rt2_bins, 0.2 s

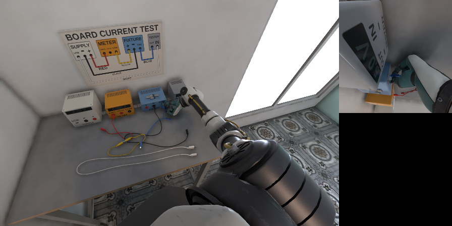R 554 -430 39, 85 51 -12, -19 9 -98, 0, tips 12 41 124, 17 58 127, 7 46 62, -11 43 56, -22 42 51. Base. Head -40 49. Camera 50 -56 685, 50 -42 -75, -64 -77 0

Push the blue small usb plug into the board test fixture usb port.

0 128 128 128 128 128 128 255 128 128 128 128 128 128 128 128 128 128 128 128 128 128 128 128 128 128 128 128
